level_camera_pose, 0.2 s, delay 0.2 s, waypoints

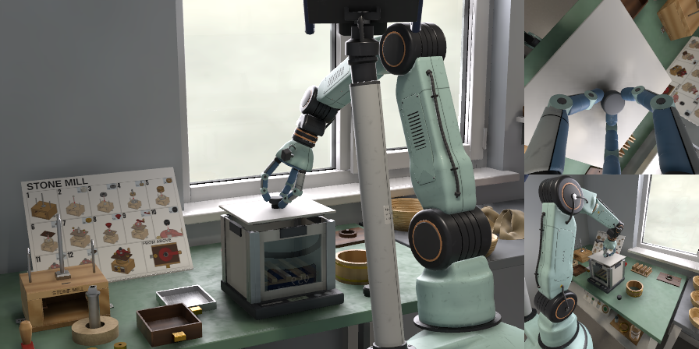R 29 418 1732, -42 90 -8, -59 -21 78, 28, tips 0 -21 146, 20 12 146, -19 11 146. Base. Camera 665, 0 20 98, 100 2 0
R507605683458590492441479578028t500500500i500500500m500500500 B500500500

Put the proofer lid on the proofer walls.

R507609683458590491441480578015t500512495i483492492m517492492 B500499500
